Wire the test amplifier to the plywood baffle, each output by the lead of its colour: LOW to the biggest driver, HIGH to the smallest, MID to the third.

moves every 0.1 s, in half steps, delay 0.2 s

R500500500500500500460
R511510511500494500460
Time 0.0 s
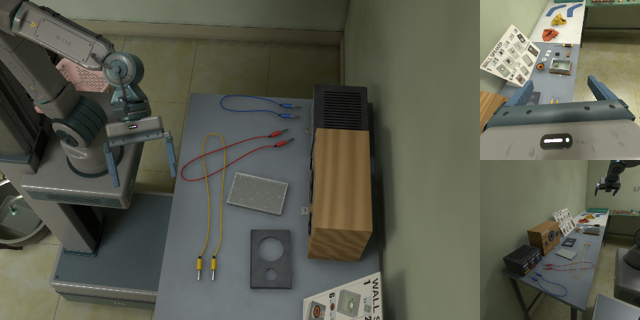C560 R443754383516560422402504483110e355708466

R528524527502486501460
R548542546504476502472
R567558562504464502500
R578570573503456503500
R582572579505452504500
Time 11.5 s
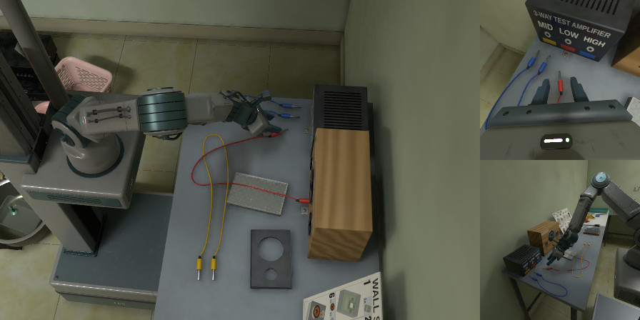C560 R517848482560576525539499408042e452738416

R501550503
R501562503
R502554501500498500500
R500540500
R500528500
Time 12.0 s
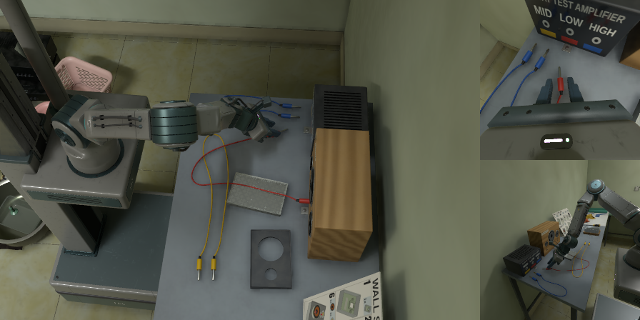C560 R517859482560576526541499409030e459749413

R500514500
R500504500
hold
R498500499500500500470
hold
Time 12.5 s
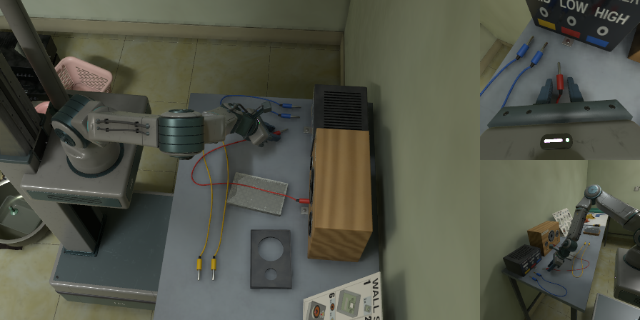C560 R517862482560576526541499409030e461753412

hold
hold
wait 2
R501476498500508500500
R503450499500518500500
R502422505500534500500
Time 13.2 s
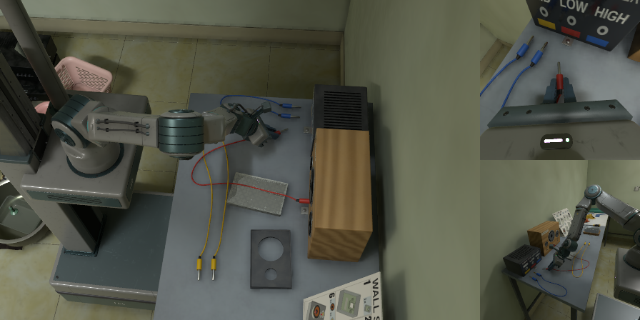C560 R517859482561576524538499407012e460751412

R504416512500544500500
R510444528500548500500e498460573
R521486539500544500500e528506568
R534522527500536500500
R541530510501528498500
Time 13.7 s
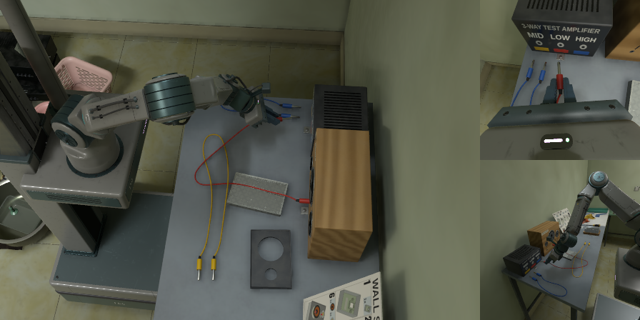C560 R519847487565576503505500400012e458739428

R536528497501518498500
R526522495
R514512497
hold
hold
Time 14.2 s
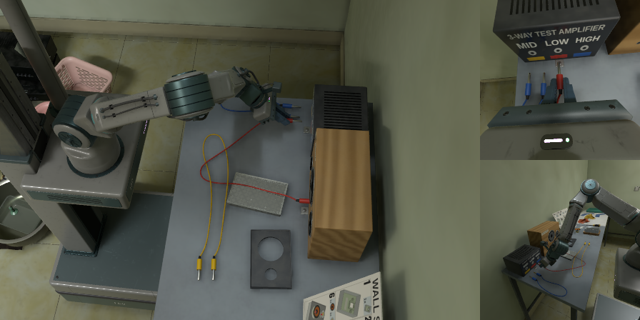C560 R527853488565575494491500400012e465747433

hold
R513498499
R527498498
R531500498
R527500498
R525500497
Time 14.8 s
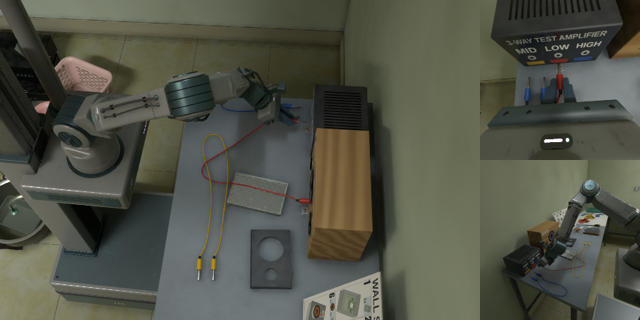C560 R531853487565575494491500400012e465748433

R523500497
R520500498
R518498499
R518498499499498497500
R520498498e506510496
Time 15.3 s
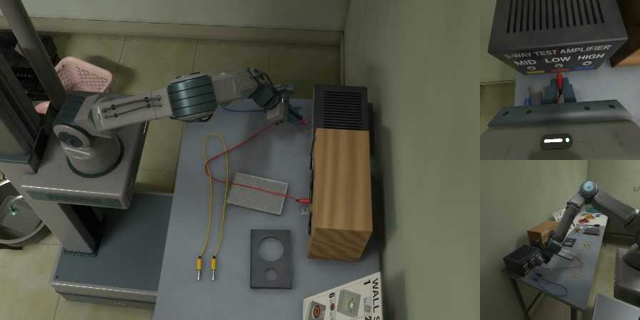C560 R537853487565576495492500400012e466749434

R523498497
R523496497
R523496497
R528498496
R535498495500500494500
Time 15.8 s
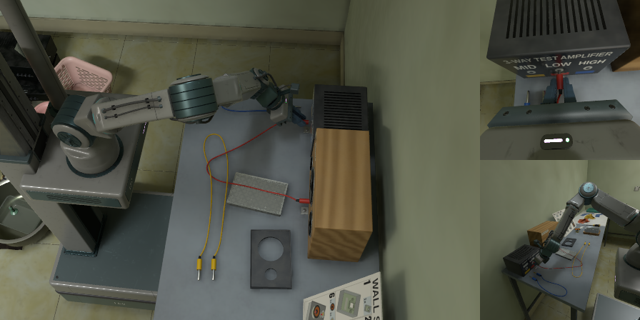C560 R539853487564576495492500400012e467750433

R539498494
R532496496
hold
hold
R509498499
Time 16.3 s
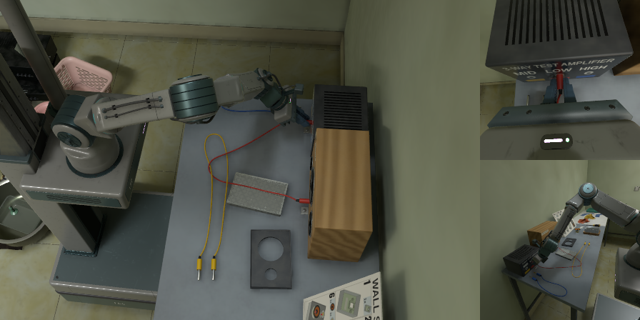C560 R541853487565576495492500400012e468751434

R497498503499500497500
R494498504
hold
hold
hold
R495498502500500500530
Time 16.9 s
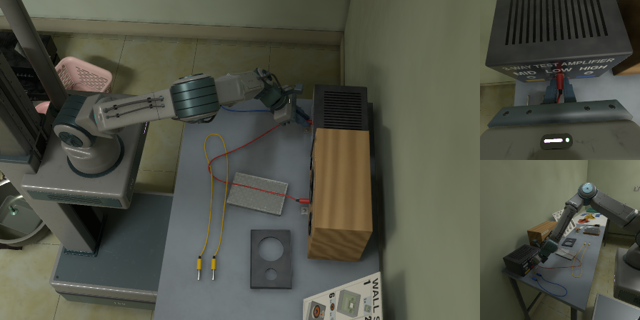C560 R541853487565576495492500400012e467750434

R497496503
hold
R498494499
R486482498
R469464502500502500500e480470496
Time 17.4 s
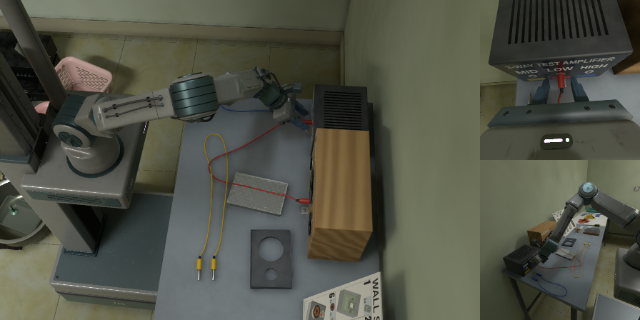C560 R541853487565576495492500400042e467750434

R448450515501506498500e474458506
R437452532501510498500e474458522
R443478548499510497500e493480538
R461510553498508499500e514510545
R480528544500506500500
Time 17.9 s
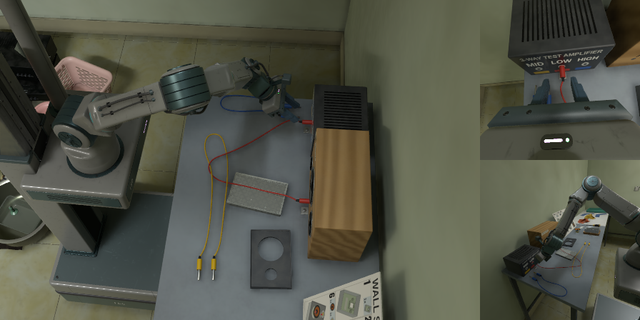C560 R528843493566575491487500401042e462741438

R489526528500504500500
R493514512
hold
hold
hold
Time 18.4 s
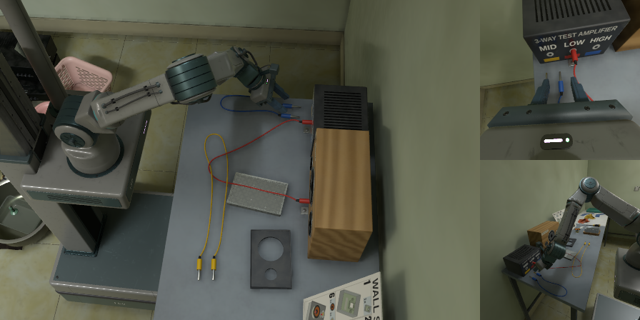C560 R525848499566574489484500401042e466745444

R503518499500500500488
R504536500500498500500
R504550500
R503548499
R501544498
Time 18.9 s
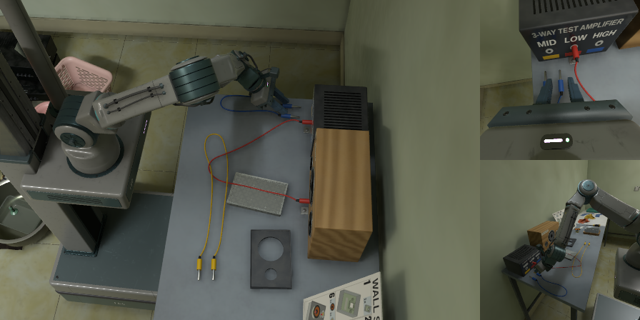C560 R526855499566575490484500401030e468749444

R501536498e518534499
R500526500e512524496
R498518499
R500508500
hold
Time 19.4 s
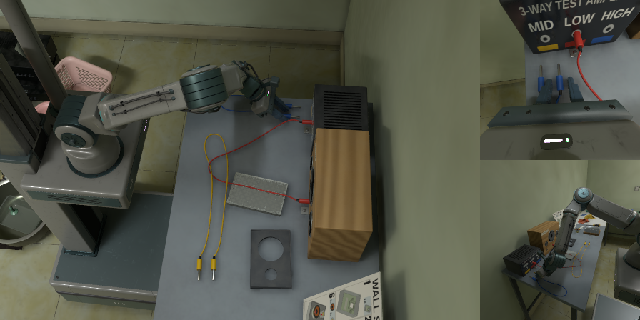C560 R526862499566574490484500401030e472756445

hold
R500500500500500500470
hold
hold
hold
